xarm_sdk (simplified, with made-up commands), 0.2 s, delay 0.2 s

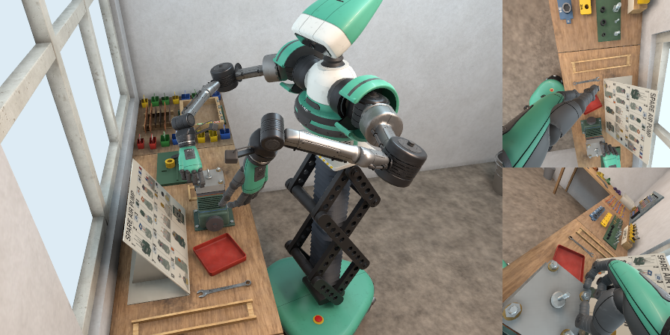R 489 -63 192, 0 -1 -100, 17 99 -1, 10, tips 17 29 106, 23 64 108, 6 44 67, -10 41 59, -22 40 54. L 501 301 450, 32 -85 -42, 8 -41 91, 10, tips 69 -88 87, 29 -109 120, 5 -116 127, -18 -110 121, -41 -93 104. Base. Camera 769 1110 1057, -32 -77 -56, -91 40 -4
right.set_servo_cartesian([488.9, -62.7, 192.0, -179.6, -0.2, 170.2])
right.set_gripper_position(84)
right.move_thumb(16.8, 29.2, 106.1)
right.move_index(23.1, 63.8, 108.2)
right.move_middle(6.3, 43.6, 67.4)
right.move_ring(-9.9, 40.6, 59.1)
right.move_little(-21.9, 39.8, 53.7)
left.set_servo_cartesian([501.2, 301.2, 450.4, 114.6, -3.7, 19.1])
left.set_gripper_position(89)
left.move_thumb(68.9, -87.8, 86.9)
left.move_index(28.9, -109.4, 120.0)
left.move_middle(5.4, -116.3, 127.2)
left.move_ring(-18.3, -109.6, 121.4)
left.move_little(-41.5, -93.0, 104.4)
base.move(0.0, 0.0, 0.0)

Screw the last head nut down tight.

right.set_servo_cartesian([487.4, -59.3, 190.7, -180.0, -0.4, 222.4])
right.move_thumb(17.3, 29.7, 106.1)
right.move_index(18.1, 64.2, 107.6)
right.move_middle(6.3, 43.3, 73.7)
right.move_ring(-9.8, 39.7, 64.1)
right.move_little(-20.9, 39.7, 56.5)
left.set_servo_cartesian([501.1, 301.8, 450.3, 114.5, -3.7, 19.1])
left.set_gripper_position(86)
left.move_thumb(68.3, -87.2, 86.9)
left.move_index(28.8, -109.6, 120.0)
left.move_middle(5.4, -116.5, 127.2)
left.move_ring(-18.3, -109.8, 121.3)
left.move_little(-41.3, -92.6, 104.5)
base.move(0.0, -0.1, 0.0)
